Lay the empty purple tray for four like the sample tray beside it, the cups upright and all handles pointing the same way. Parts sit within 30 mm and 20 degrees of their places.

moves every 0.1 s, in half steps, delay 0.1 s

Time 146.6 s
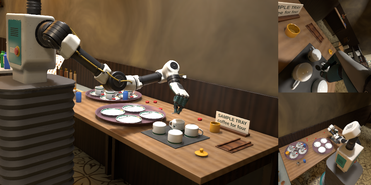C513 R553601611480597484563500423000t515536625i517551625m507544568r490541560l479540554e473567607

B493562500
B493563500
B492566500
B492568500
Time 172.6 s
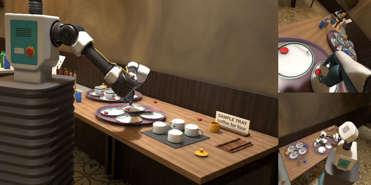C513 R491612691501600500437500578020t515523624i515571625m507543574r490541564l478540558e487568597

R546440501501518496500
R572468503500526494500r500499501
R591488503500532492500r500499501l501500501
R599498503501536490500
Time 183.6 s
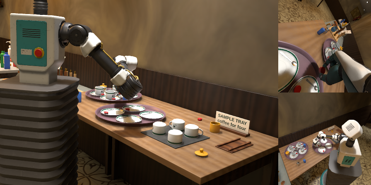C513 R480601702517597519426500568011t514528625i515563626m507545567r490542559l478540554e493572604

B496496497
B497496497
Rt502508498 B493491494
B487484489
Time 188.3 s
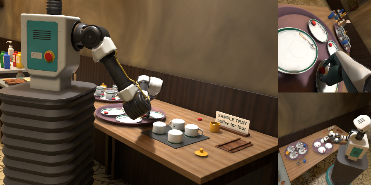C513 R517623661520597517436500577015t515525625i515566626m507545567r490542559l478540554e503583560

Rr500499505l501498503
Rt500501500i500504500m499499505r500499504l501499503
R498484501t500501500r500500502l500500502
R498462501i500501499m500499504r500500502l500500502
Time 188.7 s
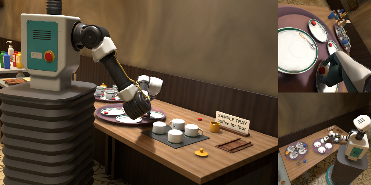C513 R517623661520597516437500577021t515522625i515573626m506544571r490540564l479539558e503583560

R500434500i500498500m500500502
R500410500500502500500i500497500
R510410503499508502500t500495500i500502500
R524430503500516506500
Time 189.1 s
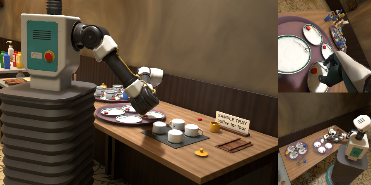C513 R517608661520597516437500578020t515523625i515572625m506543574r490540566l479539559e511577559

R540460506502524509500
R553482506503532511500
R561494506502536513500
R563498507502536513500
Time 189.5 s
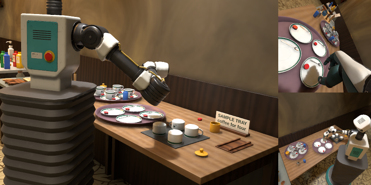C513 R527601661516598514454495589026t515518625i515576625m506543574r490540566l479539559e521565556

R561498506502536513500
R561498506502536513500
R563498507500536513500
R561498506501536511500
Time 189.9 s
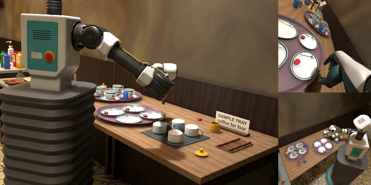C513 R540602663509599511480491597026t515518625i515576625m506543574r490540566l479539559e525560556

R561496506503538511500
R561496506503538511500
R561496504502536513500
R561498506500536513500
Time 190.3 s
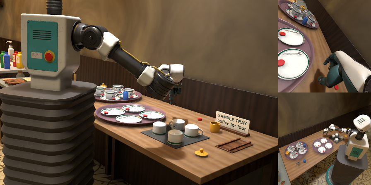C513 R555601664501599511511489599026t515518625i515576625m506543574r490540566l479539559e526560559

R561498506501536511500
R561498506503538511500
R560496503503536511500
R561496504500536513500
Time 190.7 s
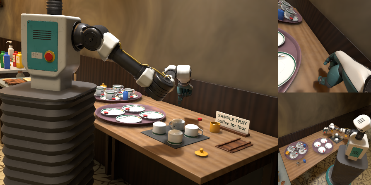C513 R567602665496599513535489593026t515518625i515576625m506543574r490540566l479539559e525562563

R561496504500536513500
R561498504501538511500
R560496503503538511500
R560496503503536511500
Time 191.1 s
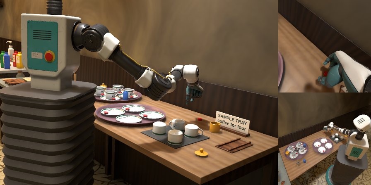C513 R580602666490598515559494580026t515518625i515576625m506543574r490540566l479539559e524564572

R560498503501536511500
R556504502501534511500
R543520503502528509500
R529538500501518504500
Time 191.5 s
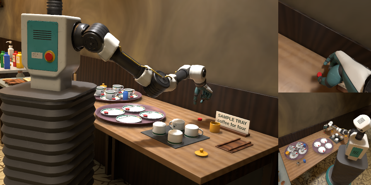C513 R593603667485597520578499563026t515518625i515576625m506543574r490540566l479539559e523563584

R515558500499510502500
R504572499
R498562499
R496530499
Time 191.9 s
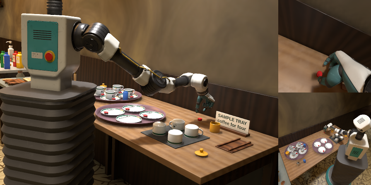C513 R596616667484597521582501558026t515518625i515576625m506543574r490540566l479539559e520564592

hold
R497494497
hold
hold
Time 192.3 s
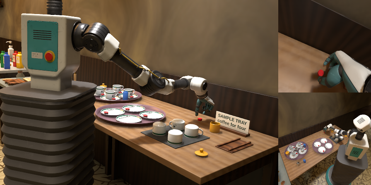C513 R596619667485597521582500558026t515518625i515576625m506543574r490540566l479539559e519564594

hold
R497492497
hold
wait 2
R493520496
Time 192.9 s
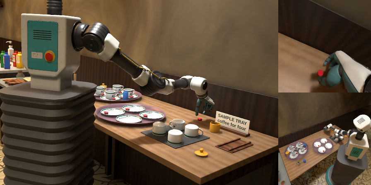C513 R596618667485597521582500558026t515518625i515576625m506543574r490540566l479539559e519564594

R491540495502502501500t501508500i500495500
R492540498t500514500i500489500
R496522499t500513499i500489500
Rt500511499i501489500
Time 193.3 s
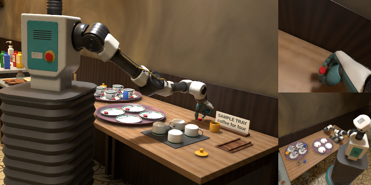C513 R596625667485596521582500557017t515525625i515571625m506543574r490540566l479539559e518565595

R495500496t500500499i500497500
Rt500504499i500496499m500500499r500500499
Rt500505498i500496498m500500497r500500497l501501498
Rt501507498i501494498
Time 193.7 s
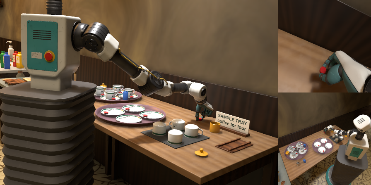C513 R596626667485596522582500557011t515529624i515566626m506543574r490540566l479539559e518565596

Rt501507499m500500497r500500497l501500497
R496496499t500506499m500500497r500500497l500500498
R496478499
R498454499m500500497r500501498l500501498
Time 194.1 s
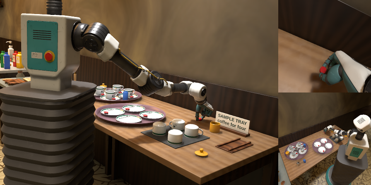C513 R595626667485596522582500557010t515530624i516565625m506544570r490540562l479539556e518565596

R499420498i500495499r500501498
R495398496500498500500t500505499i500496499
R484400499500492500500r500501500
R470420503500486500500m500500501
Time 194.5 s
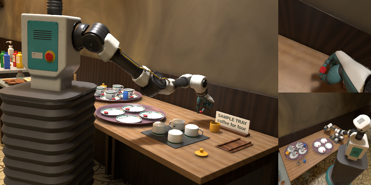C513 R596613667485597521582500557010t515530624i515566625m506544567r490541560l479540554e521564590

R451452510500478500500l500500501
R435476514500470500500
R427490513500464500500
R423494512499462502500
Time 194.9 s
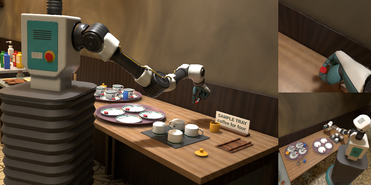C513 R586602669483597519572500569010t515530624i515566625m506544568r490542560l479540555e523564583

R420496509499460502500
R417496506502460501500i501495499
R416496500502460501500t501505499i501494499
R416496495500462500500t501506499i501493499m500500499l500500499
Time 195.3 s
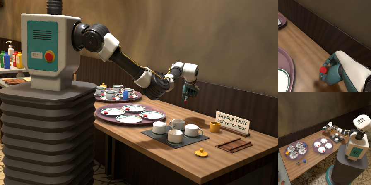C513 R568601671478597512547500588010t515530624i515566625m506544568r490542560l478540555e523565576

R413496490499462502500r500500499
R412496486499462502500
R413496482500462500500
R410496479500460500500
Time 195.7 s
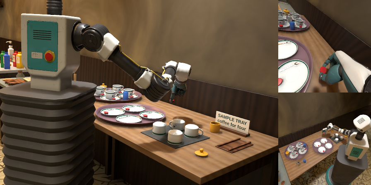C513 R552601669475597506524500597010t515530625i516566626m506544567r490542560l478540554e523565571

R408496474500460500500
R407496468499462502500
R407496463499462502500
R407496461499462502500
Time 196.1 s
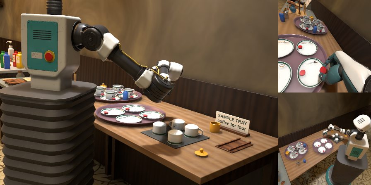C513 R530601662475597498492500600010t515530625i516566626m507544567r490542559l478540554e524563562

R406498457500462500500
R406498453500464500500
R405496448499464502500
R404496446499464502500
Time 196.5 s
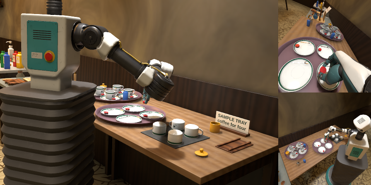C513 R513601654476597492469500595010t515530625i516566626m507544567r490542559l478540554e525560556

R406500444500464500500
R411504448500466500500
R425516456499472502500
R443532466499480502500
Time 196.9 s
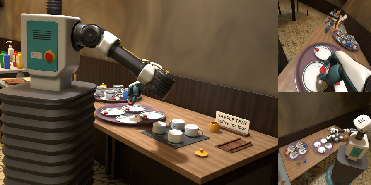C513 R494602642479597486445500584010t515530625i516566626m507544567r490542559l478540554e525557550

R464550481500488500500t500505499i500495499
R482564490498494499500
R492568498
R498564501500498500500m500500501r500500501l501500501
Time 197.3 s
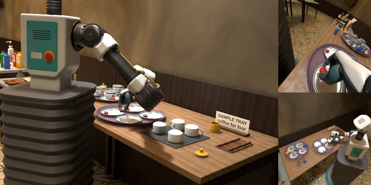C513 R486612637480597484437500578010t515530625i515566626m507544567r490542559l478540554e513572548

R499548502
R499528502
R498512501
hold
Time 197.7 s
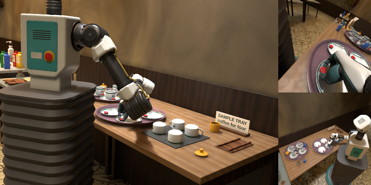C513 R486623637480597484436500577010t515530625i515566626m507543568r490542560l479540555e504580549

hold
Rt500504499i501495499
Rt500502500i500498500
Rt500499500i500501500
Rt500497500i500503500
Rt500495500i500504500
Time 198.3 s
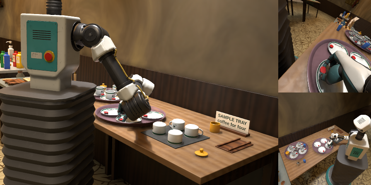C513 R486623637480597484436500577011t515529625i515567626m507543568r490542560l479540555e503581549

Rt500492500i500506500m500500502r500500502l500500502
Rt500492500m500499503r500499503
Ri500504499m500499504r500498503
Rt500496500m500500504r500499503l500500502
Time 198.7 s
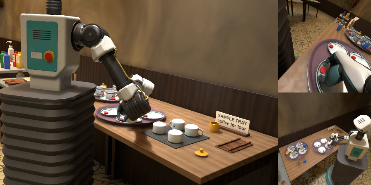C513 R485623637480597484436500577021t515522624i515573626m507543571r491541563l479540557e503581549

R499486502i500499500
R501470502t499498500i500498500m500501502
R501448504t500501500i500497500r500500501l500499501
R499432504t500502500
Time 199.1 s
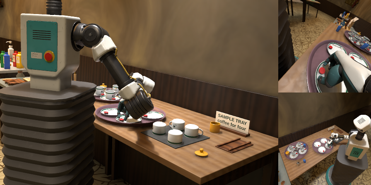C513 R486619637480597484436500577023t515520624i515572625m507543574r491540565l479540558e505579549

R499420504t500502500
R498414501t500502500l500500501
R498436501
R496470501
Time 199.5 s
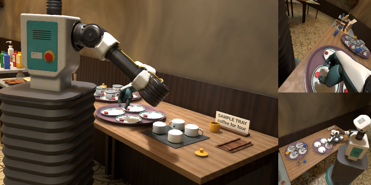C513 R486602637481597484436500577020t515523624i515571625m507543574r491540566l478539560e523561549

hold
R498500501
hold
Rt500498500i500503501m500500502
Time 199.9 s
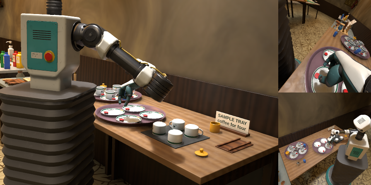C513 R486602637480597484436500577019t515523624i515571625m507543574r491540566l478539560e523560549

Rt499490502i500512502m499502516
Rt500477501i504523501m497520539
Rt500473500i505527499m497547546
Rt500475497i506522497m501559532
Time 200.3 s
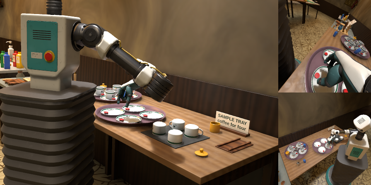C513 R486602637480597484436500577061t515502626i518594627m504562614r491540566l478539560e523560549

Ri505512497m502539511
Rm503521501
hold
Rt501502501i501499500m500497500
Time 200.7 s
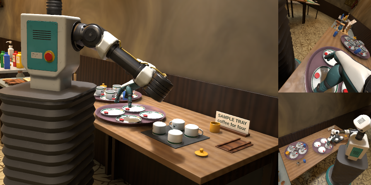C513 R486602637480597484436500577096t515488623i523602625m506604626r491540566l478539560e523560549

R514498515500512500500t500514502i501490500m500489500
R536496532502526499500t500511502m500489500
R552496543505536497500t500511501m500495500
R555496546505538497500m500496500
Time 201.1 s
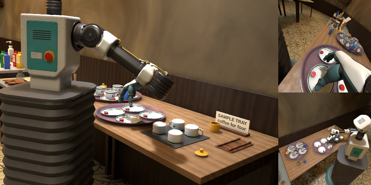C513 R493601642479597489449499586078t515500626i524592626m506594626r491540566l478539560e526556549

R555496546505538497500t500496499i500501500m500499500l501500499
R553496545506538495500t500492498i500499500m500499500l501500500
R552498541506538495500t500500499i500499500m500499500
R554496537504540495500t500502500
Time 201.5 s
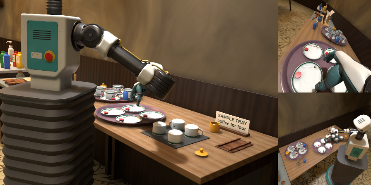C513 R503601651479598497472497596081t515496625i524592626m506593626r491540566l479539559e525557549

R555496531504538495500t500504500
R556496528504538495500t500501500i500499500m500499500
R558496524504538495500t500505500i500497500m500497499r499500498l500500498
R557496519504538495500t500499500i500501500m500500499r499500500l500499500
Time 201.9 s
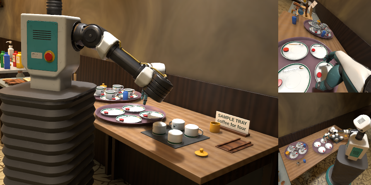C513 R516601657482598505499495600076t515501625i524591626m506592626r491540566l479539560e523560551

R559496514504538495500t500503500i500499500m500498500r500500499l500500499
R560496510504538495500t500500499i500502500m500501501r500500501l500500501
R559498505502538494500t500501500i500501500
R560496503502538494500m500501500
